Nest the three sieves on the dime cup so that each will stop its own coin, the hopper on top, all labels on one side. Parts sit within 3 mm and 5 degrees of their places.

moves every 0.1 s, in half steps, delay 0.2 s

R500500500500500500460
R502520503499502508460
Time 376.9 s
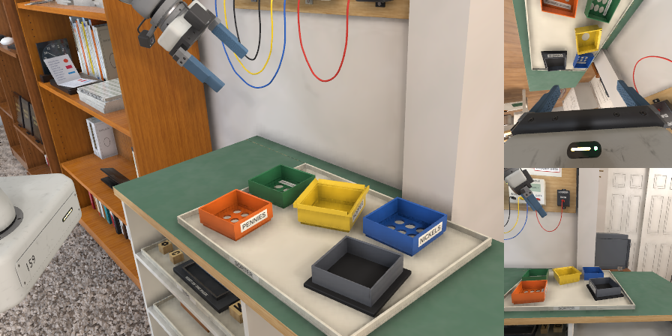C525 R486551468567574494536474590110e380457430

R505552506495508521460
R510584510496512535460
R509604513496516545460
R508606514501518552460
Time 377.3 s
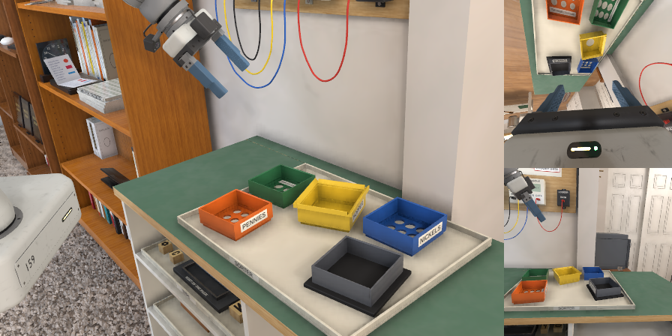C525 R487558468560580490542480589088e384458433

R505602516507518554460
R502594516515516554465
R500586517522516553500
R500582520528516551500
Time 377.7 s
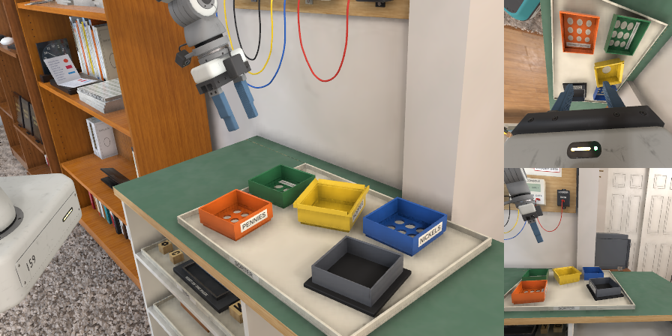C525 R488580472524596486557497582052e406465444

R502582523533514548500
R505584524538512544500
R507590527542512541500
R508582524539512533500
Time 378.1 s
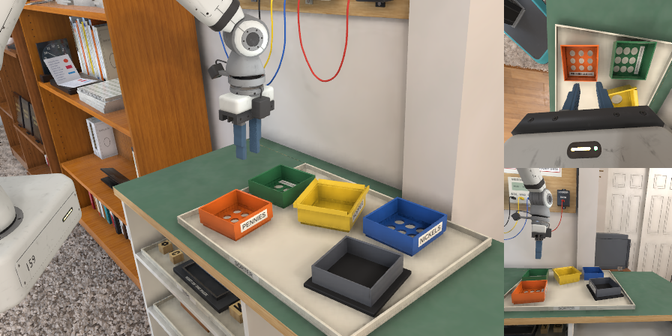C525 R488598476487599506565504576030e427476448

R507566520532510524500
R504538512519508513500
R501516504509504506500
hold
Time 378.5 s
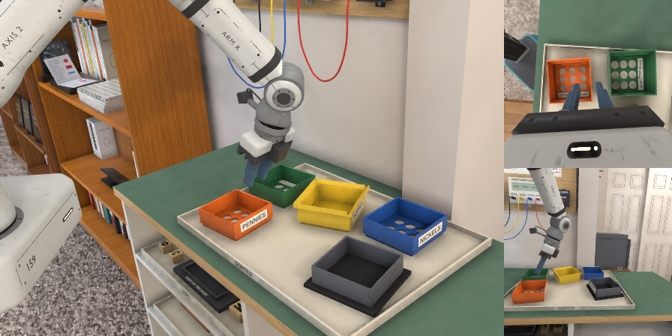C525 R490614481468589531570500571030e446492446

hold
hold
R495520506501500502500
R488542514504500505500
R486552518506498508500
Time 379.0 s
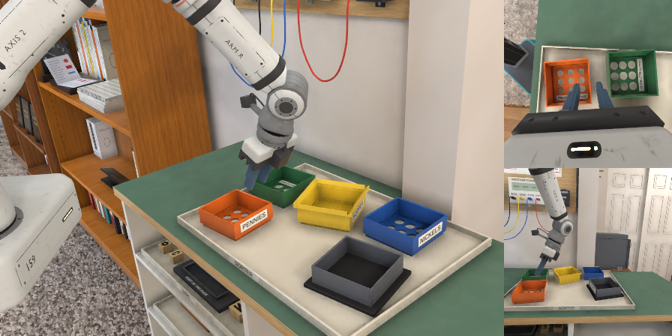C525 R490615481467588534571500570030e448494445

R486548518508498507500
R488540514506500505500
R492532509
R495518504
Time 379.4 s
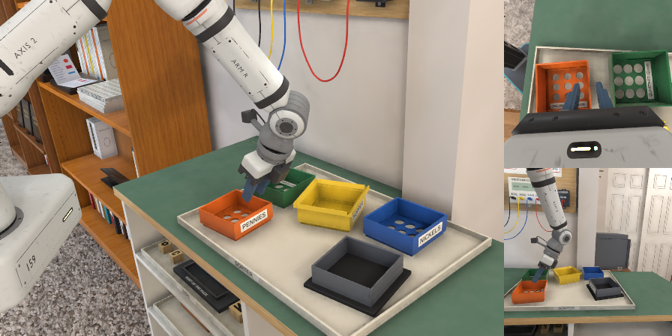C525 R487624484462585537570500571030e453501447

hold
hold
hold
hold
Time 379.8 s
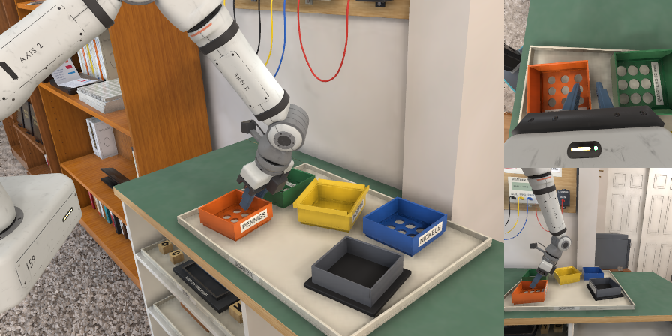C525 R486628485462584538571500571030e454504448

R500498500500500500470
hold
hold
hold
hold
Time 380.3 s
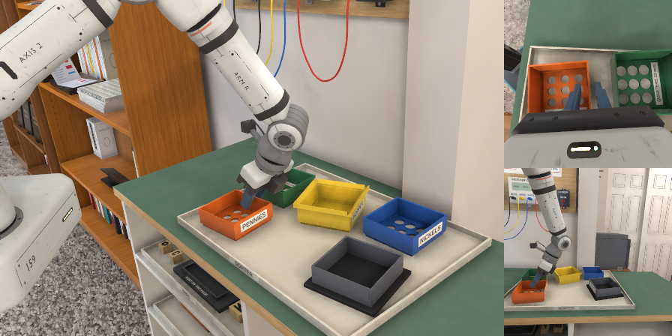C525 R486628485462584538571500571022e454504448

hold
hold
hold
R503484498500502500500
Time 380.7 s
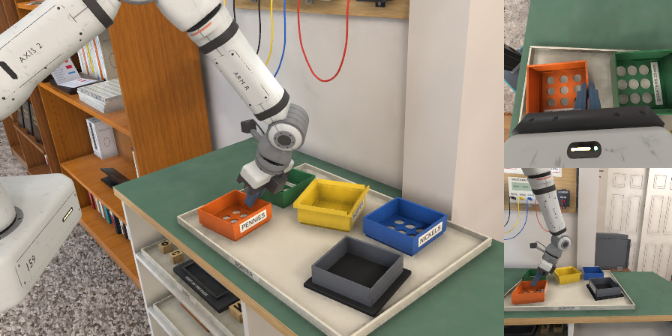C525 R486628485462584538571500571003e454504448

R508456491502510499500
R522436476502524499500
R538434457500542500500
R551448445501556502500
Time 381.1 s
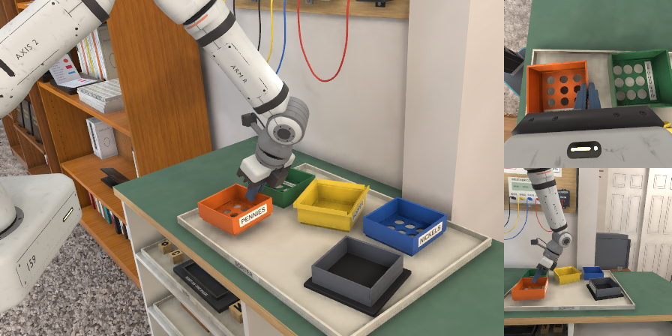C525 R487623484464584540574500567002e453501447

R554462438501560502500
R551474435500560500500
R549480434500560500500
R543486434500560500500
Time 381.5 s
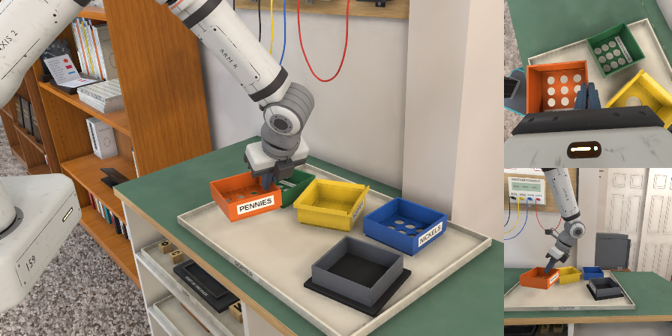C525 R498613473482584551594500533002e449493436

R542488432498560501500
R537490433498562501500
R535492432498562501500
R532494432497560502500
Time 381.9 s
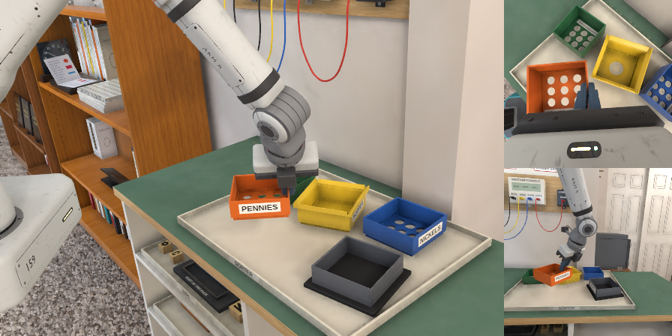C525 R508610459505584554599500489002e445489427

R527496433497560502500
R526496434497560502500
R520498436497560502500
R518500437498560504500
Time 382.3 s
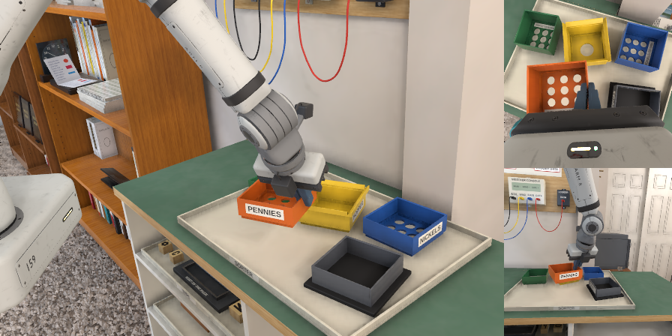C525 R514609445527585545585501447002e442485422

R517500438498562504500
R515502442497560502500
R511502445497560502500
R511504447497560502500
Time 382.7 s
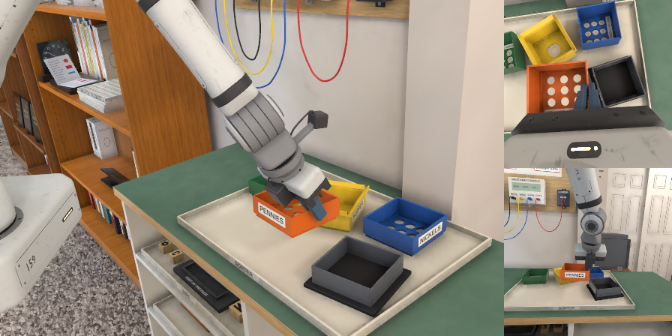C525 R518609431541587528554502416002e439483420

R509504448497562500500
R508504454497562500500
R506504458497560500500
R508506460498560497500
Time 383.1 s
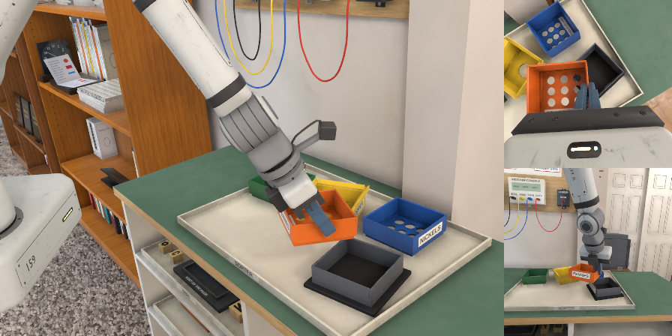C525 R521610420548587506512500401002e439482420

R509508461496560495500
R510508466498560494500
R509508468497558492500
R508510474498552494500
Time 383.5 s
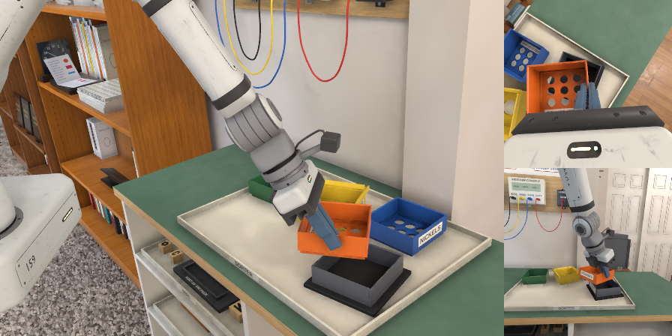C525 R523612412548586483468499405002e441484423

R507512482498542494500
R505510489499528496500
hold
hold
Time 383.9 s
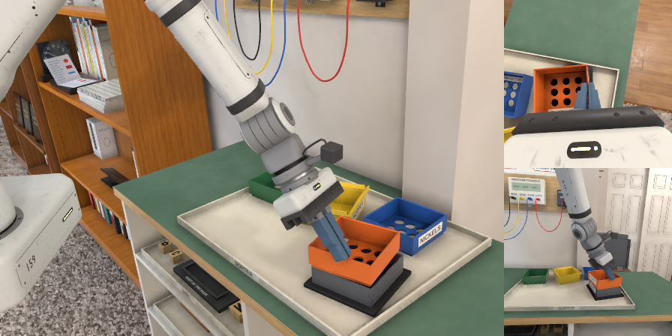C525 R524614407542584466437500422002e445488426

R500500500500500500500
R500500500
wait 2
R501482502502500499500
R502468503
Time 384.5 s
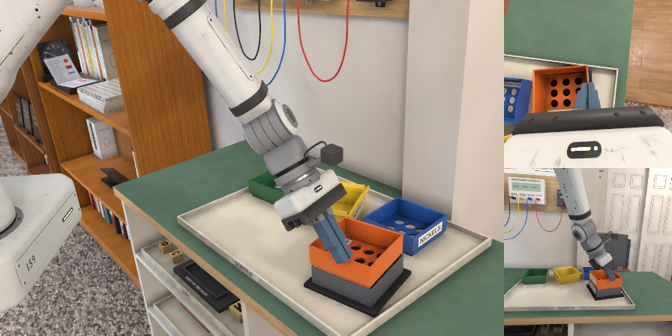C525 R525614407542584464435500424002e446489427

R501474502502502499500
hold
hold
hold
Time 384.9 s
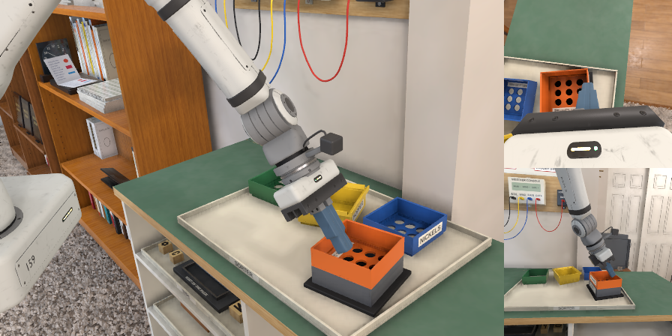C525 R525610407542584465435501424000e443487427

hold
R510500520500484500530
R524502542502468499500
R531498559500456497500
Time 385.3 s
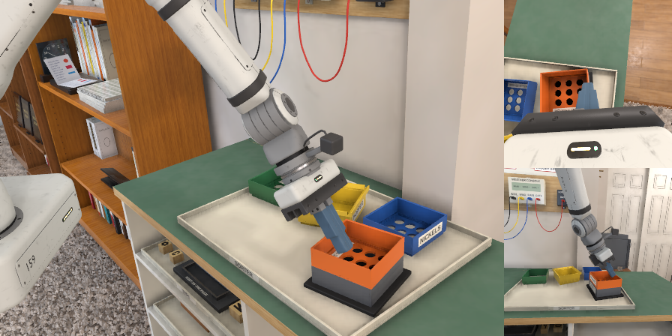C525 R525610407542584465435501424000e444487427

R535496568500448497500
R536492573500444497500
R536490573502444496500
R534488574503444498500
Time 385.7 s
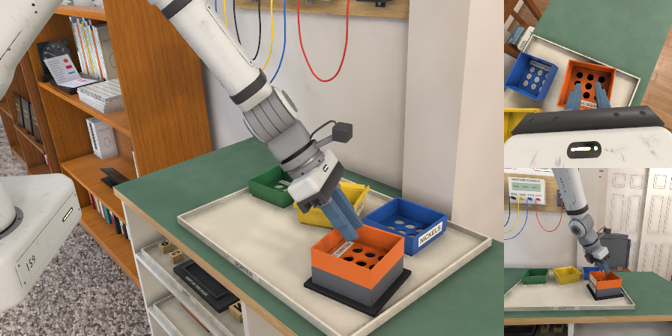C525 R532610420552583482464502407029e444487428

R533490575503442500500
R533492575500442503500
R533494572499444506500
R532496571496444508500
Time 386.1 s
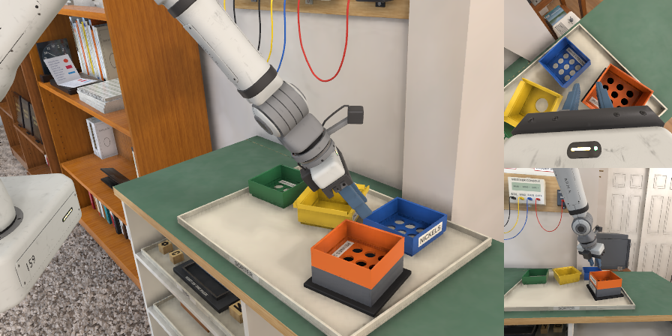C525 R538608436556583506505504400030e445488429

R531506569493446510500
R531522569491446512500
R530536565490450510500
R524544547493462508500
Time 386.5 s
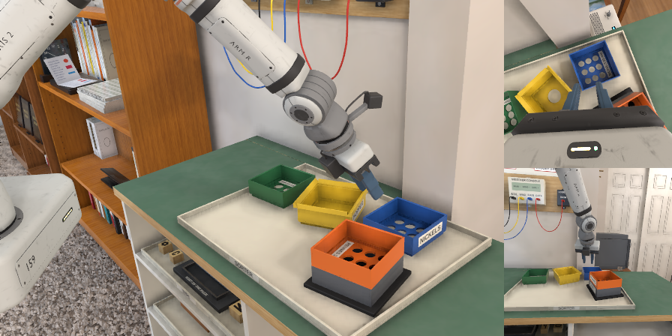C525 R545609451544587523543501410030e449493431

R516542525495476504500
R508526511
hold
R498500501502500499500
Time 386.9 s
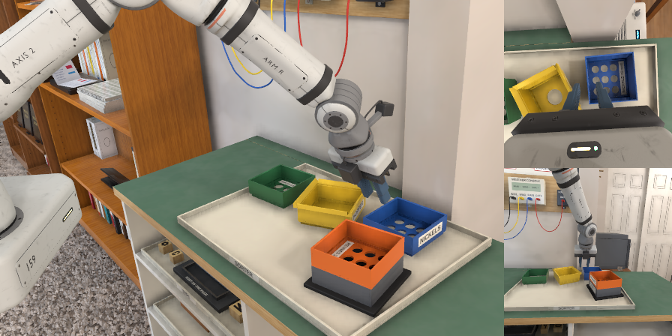C525 R549618459533590528564500423030e457505435

hold
hold
hold
R505516504
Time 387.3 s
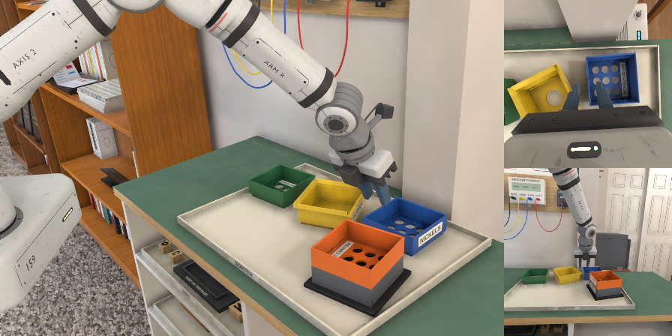C525 R549618459534590528564500423030e458506435

R513532508
R514542509
R513538508
R508532507500500500500
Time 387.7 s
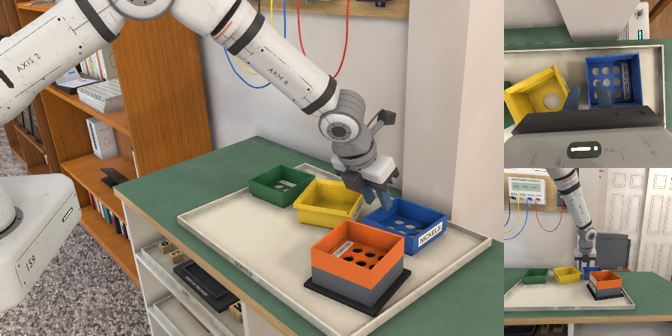C525 R551623460534590528564500423030e459509435

R506524505
R502514503
hold
hold
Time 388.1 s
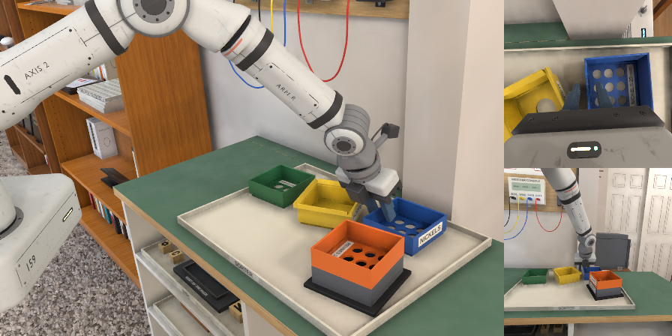C525 R552629462533590528564500423030e462515436

R500500500500500500470
hold
hold
hold
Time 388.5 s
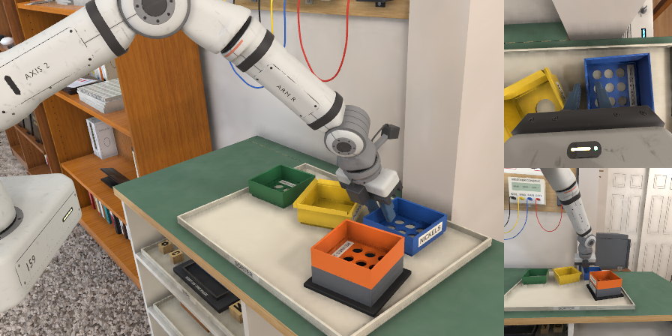C525 R553629462534590528564500423023e463515437

hold
hold
R500494500
R500468497498504501500
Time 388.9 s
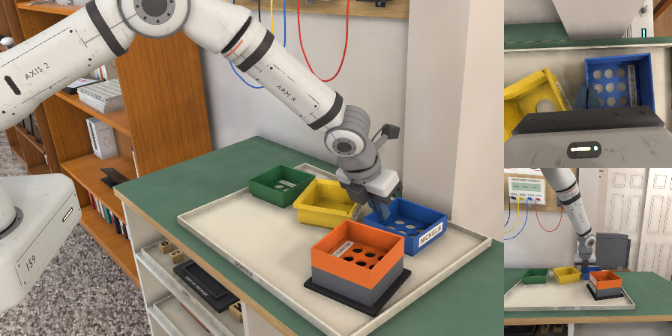C525 R553629462534590528564500423003e463515437

R500436497496512501500
R502412496497528500500
R502410493501542502500
R503426490504552502500
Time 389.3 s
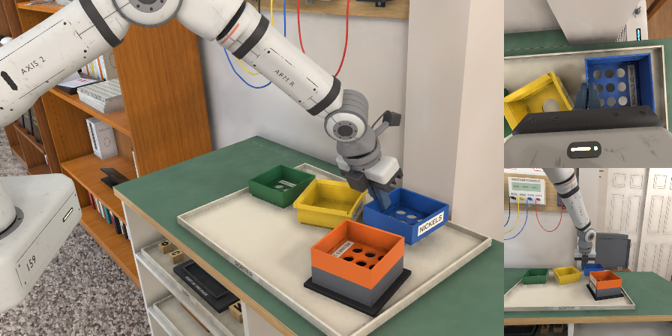C525 R553621461535590525559499419002e460511437

R506446488504556502500
R507462485505558504500
R507472480506558505500
R508476477505560506500
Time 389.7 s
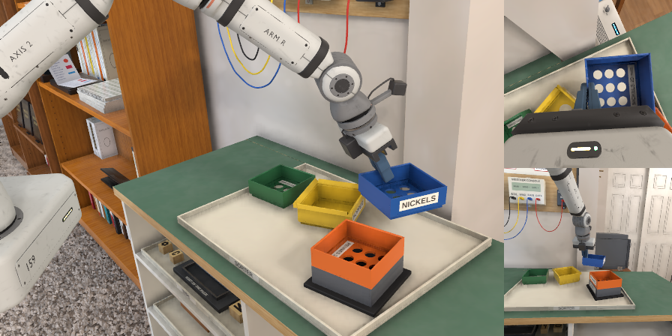C525 R554607459540591512525502403002e454501439

R507480475502560506500
R506486471499560506500
R505490466499560506500
R503492463498562504500
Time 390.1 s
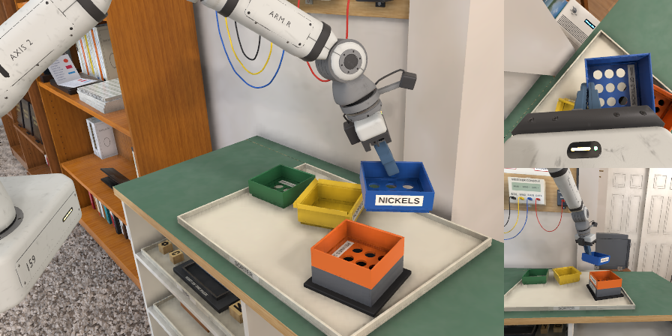C525 R555602454538592497482504402002e453500441

R502492462495562504500
R500494460494562502500
R501496457494560499500
R497498455494560499500
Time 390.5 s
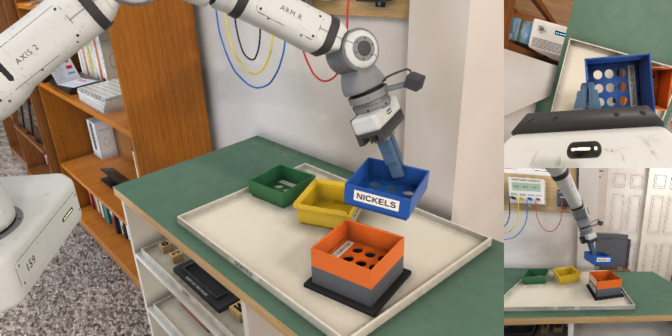C525 R556600446530593479441501419002e456504442

R496498454494560499500
R493500453496560498500
R489502451495560496500
R485502449496560498500
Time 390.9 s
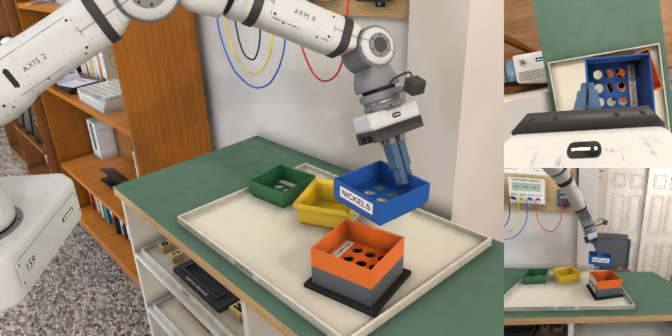C525 R556600437518592465412499452002e459510442

R483504450497560500500
R481504450497560500500
R476506451497560500500
R473506450499560498500
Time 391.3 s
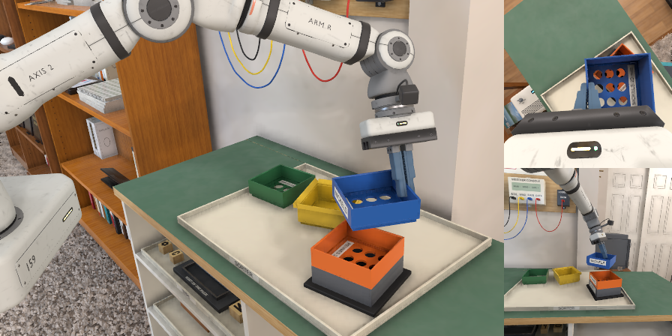C525 R553601426502591458400500494002e463517439

R471508450500560500500
R467512452501560502500
R467514455500558500500
R470514462498548501500
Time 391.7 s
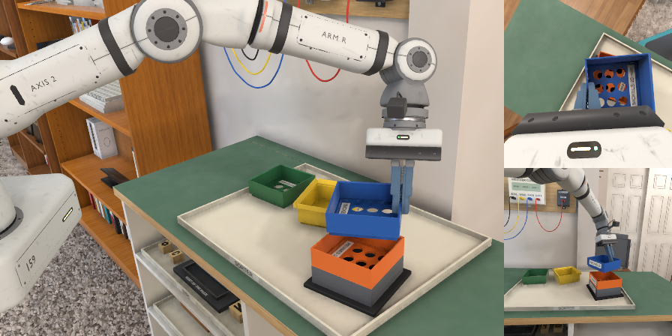C525 R547602416484590460407500538002e466524433

R475512473500534503500
R488508487501518502500
hold
hold
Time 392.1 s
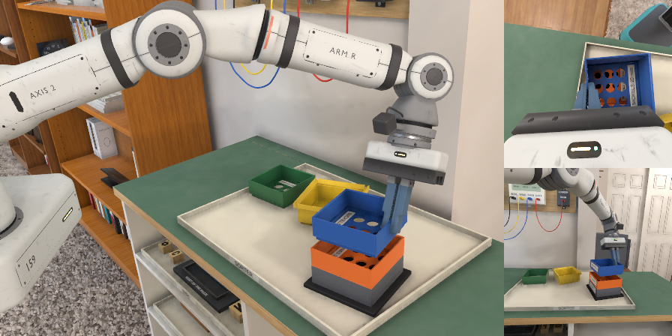C525 R542605409471590467424500564002e468528427

R498498501500500500500
hold
hold
R500500500
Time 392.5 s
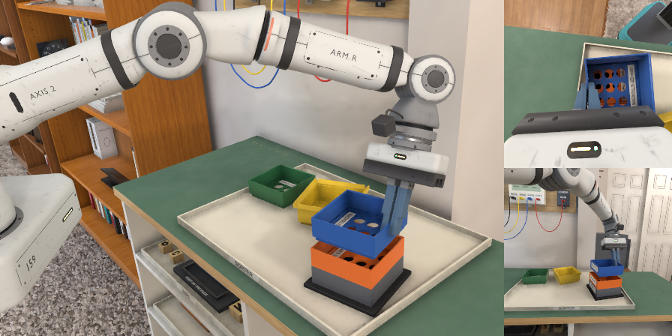C525 R541606409471590467424500565002e468528427

R498504501503500500500
R497508502506500501500
R497510502507498502500
R497512502507498502500
R497512502507500502500
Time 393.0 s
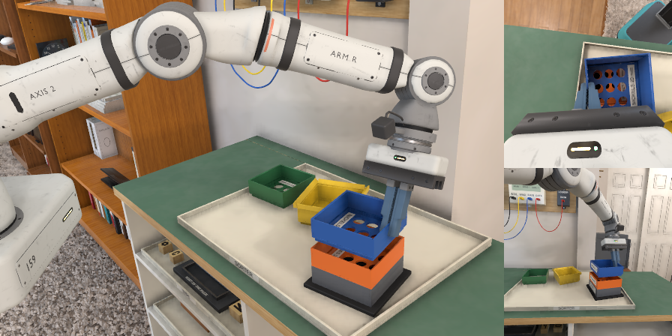C525 R541606409471590469424498565002e468528426

R498510501
R499508498
R499506496
R498502491
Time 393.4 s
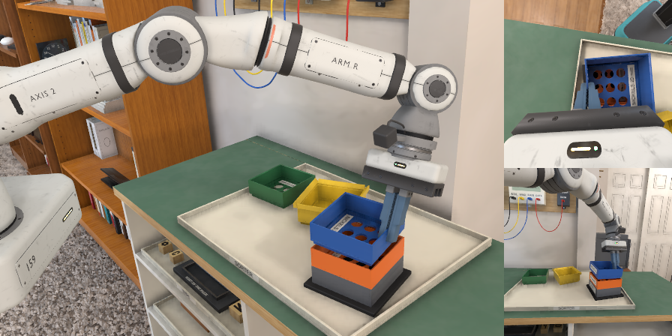C525 R541609409470591472424494565002e469530425

R498500491498500501500
R499504496493500500500
R502506499487498499500
R500508503487498499500
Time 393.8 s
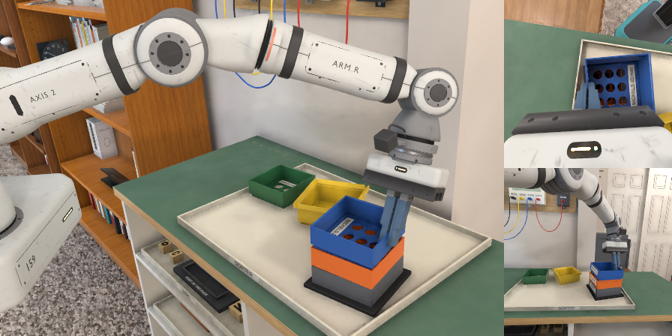C525 R541610408470591473424494565002e469531425

R500508503492498499500
hold
R500502503
hold
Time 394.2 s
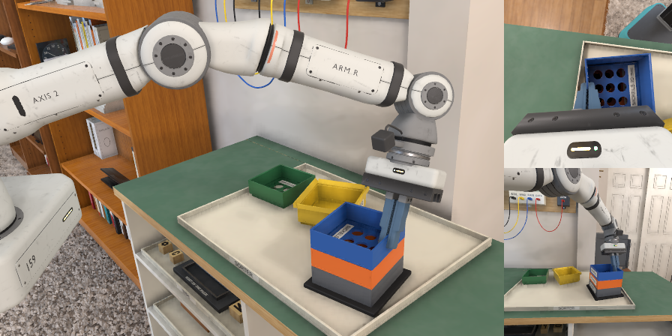C525 R541611408470589466424499565002e469532427

hold
hold
R500502503498500501528
hold
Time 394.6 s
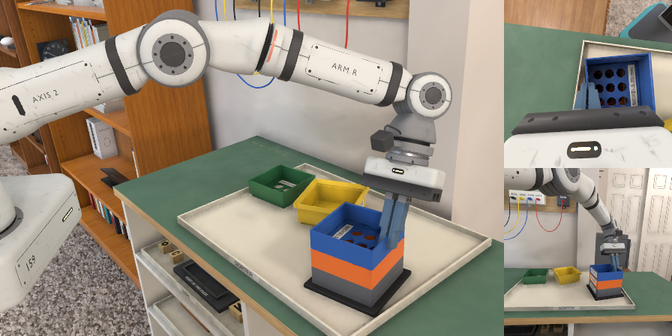C525 R541612409470589465424500565002e469531427

hold
R500500500
hold
hold
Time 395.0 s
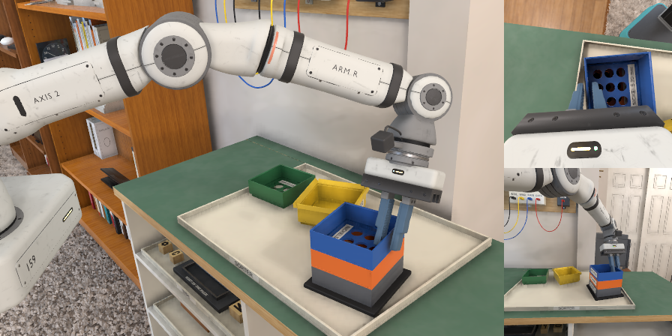C525 R541612409470589465424500565016e469532428

hold
hold
R502472506499498496500
R502444516499494496500
R478432534497484500500
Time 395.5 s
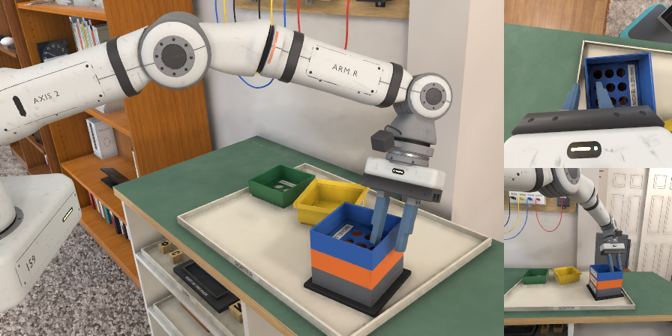C525 R541612409470589465424500565030e469532428

R450446547495474506500
R432468560493464508500
R428488568493460508500
R430506574493458508500
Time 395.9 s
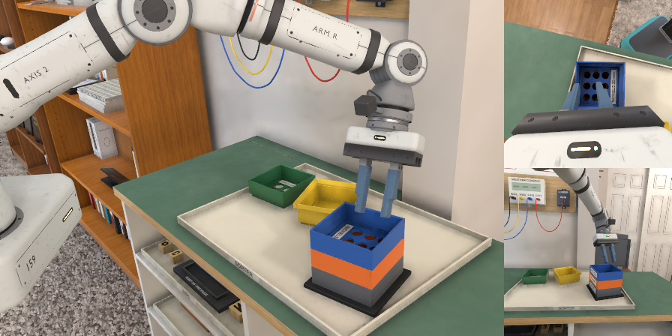C525 R534599416475587459415501553030e464517432

R435514577494458505500
R440520581494458502500
R444522583494458502500
R450524587494458502500
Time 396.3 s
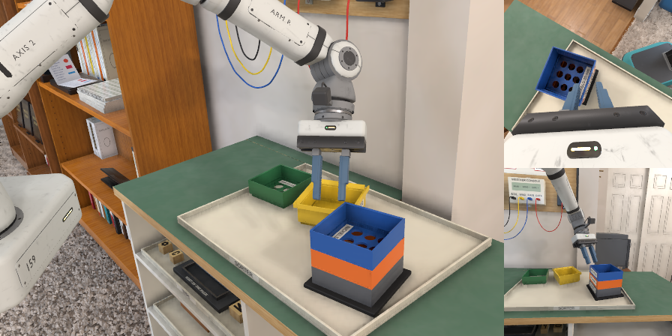C525 R520601432487584448403500524030e453501443

R453526589496458501500
R457528591497458500500
R461528593497458500500
R465528595497458500500
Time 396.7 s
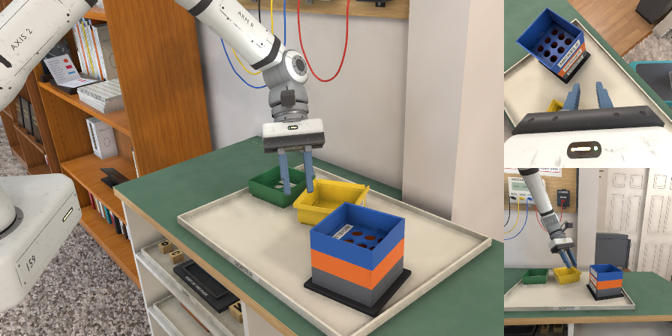C525 R510606450503582443400500493030e445495455

R467526596496458498500
R467526596498458497500
R468524598498458497500
R469522600496458498500
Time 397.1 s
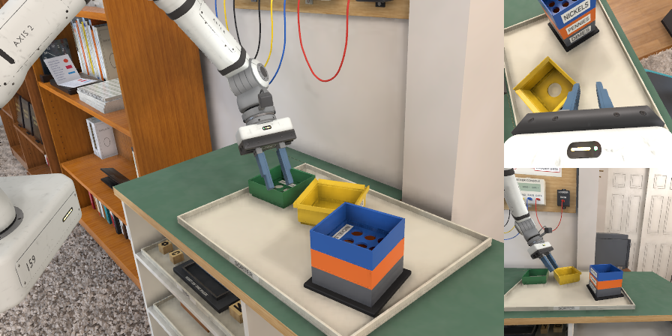C525 R503611467520580444406500467030e439494467

R468520595496460498500
R474514579499468498500
R480508557499476498500
R490504530
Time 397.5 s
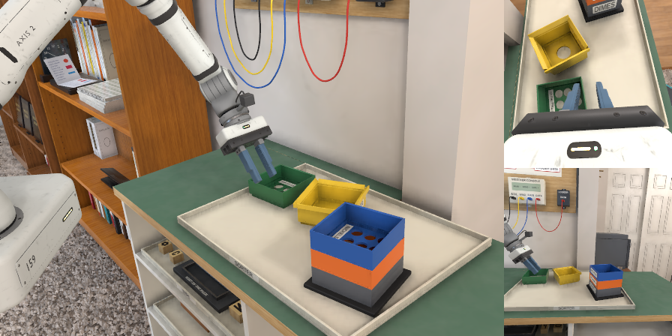C525 R495617490539578451422500438030e431496479

R495502511500496500500
hold
hold
hold
